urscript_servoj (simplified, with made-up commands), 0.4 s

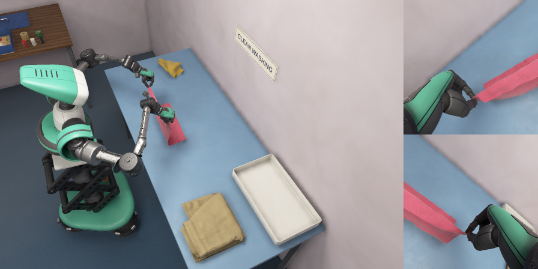R joints 102 53 -77 114 68 -86 59, 529 -159 1020, -4 0 -100, 100 0 -4, 0, tips 10 45 121, 17 50 124, 6 45 63, -10 43 56, -22 42 51. L joints 98 54 -71 113 67 -88 57, 533 171 1022, -4 -1 -100, -100 -1 4, 0, tips 16 -39 123, 17 -53 124, 7 -45 62, -10 -43 56, -22 -42 51. Torso joints 208. Base. Camera 190 -1274 2320, 28 57 -77, 91 -42 2
right: servoj([1.7855, 0.9307, -1.3357, 1.9825, 1.1839, -1.5025, 1.0242])
right: rq_move(255)
right: set_thumb([0.010, 0.045, 0.121])
right: set_index([0.017, 0.050, 0.124])
right: set_middle([0.006, 0.045, 0.063])
right: set_ring([-0.010, 0.043, 0.056])
right: set_little([-0.022, 0.042, 0.051])
left: servoj([1.7071, 0.9437, -1.2421, 1.9711, 1.1612, -1.5304, 0.9910])
left: rq_move(255)
left: set_thumb([0.016, -0.039, 0.123])
left: set_index([0.017, -0.053, 0.124])
left: set_middle([0.007, -0.045, 0.062])
left: set_ring([-0.010, -0.043, 0.056])
left: set_little([-0.022, -0.042, 0.051])
set_torso([0.208])
set_base([0.000, 0.000, 0.0000])

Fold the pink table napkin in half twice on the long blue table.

right: servoj([1.8724, 0.9555, -1.2639, 2.0454, 1.2564, -1.5938, 1.0408])
right: set_thumb([0.019, 0.070, 0.108])
right: set_index([0.023, 0.024, 0.107])
right: set_ring([-0.011, 0.042, 0.056])
left: servoj([1.7923, 0.9592, -1.1713, 2.0288, 1.2340, -1.6299, 1.0076])
left: set_thumb([0.020, -0.070, 0.108])
left: set_index([0.023, -0.026, 0.109])
left: set_ring([-0.011, -0.043, 0.056])
left: set_little([-0.021, -0.042, 0.050])
